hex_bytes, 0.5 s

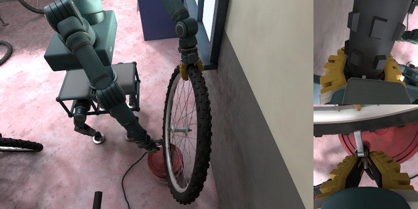R -121 1096 535, 27 96 10, 6 9 -99, 6. L 93 618 635, 9 91 -41, -98 2 -18, 35. Camera 1388, -7 78 62, 100 9 0

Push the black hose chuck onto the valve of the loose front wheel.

9057D586A8217A480DFFF7FE7FE7FF8008007FFB20
